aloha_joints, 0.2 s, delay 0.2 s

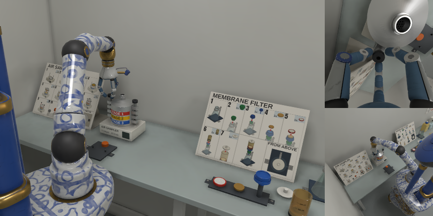R joints -48 34 -21 69 11 77 -163, 506 311 195, 3 -1 -100, -98 -20 -3, 30, tips 0 -23 146, 20 12 147, -20 12 147. Torso joints 435. Base. Camera -411 -763 724, 72 58 -39, 64 -77 4
[-0.834, 0.600, -0.363, 1.201, 0.186, 1.352, -2.849, 0.21, 0.000, -0.023, 0.146, 0.020, 0.012, 0.147, -0.020, 0.012, 0.147, 0.435, 0.000, 0.000, 0.000]

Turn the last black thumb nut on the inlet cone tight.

[-0.818, 0.597, -0.334, 1.198, 0.170, 1.352, -2.957, 0.07, 0.000, -0.021, 0.146, 0.014, 0.008, 0.147, -0.015, 0.009, 0.146, 0.435, 0.000, 0.000, 0.000]
